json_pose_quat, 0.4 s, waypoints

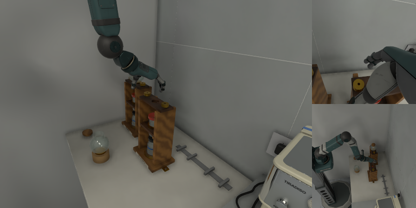R 592 -33 316, 35 39 -85, 74 -67 0, 96, tips 15 -12 123, 22 105 124, 4 102 125. Base. Camera 153 -530 540, 64 65 -41, 72 -69 4
{"arm": {"position": [0.592, -0.033, 0.316], "rotation": [0.110, -0.879, -0.392, -0.246], "gripper": 0.096, "thumb": [0.015, -0.012, 0.123], "index": [0.022, 0.105, 0.124], "middle": [0.004, 0.102, 0.125]}, "base": [0.000, 0.000, 0.000]}

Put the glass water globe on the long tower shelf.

{"arm": {"position": [0.570, -0.032, 0.319], "rotation": [0.098, -0.876, -0.414, -0.228], "gripper": 0.078, "thumb": [0.015, -0.002, 0.124], "index": [0.021, 0.091, 0.126], "middle": [0.004, 0.092, 0.125]}}
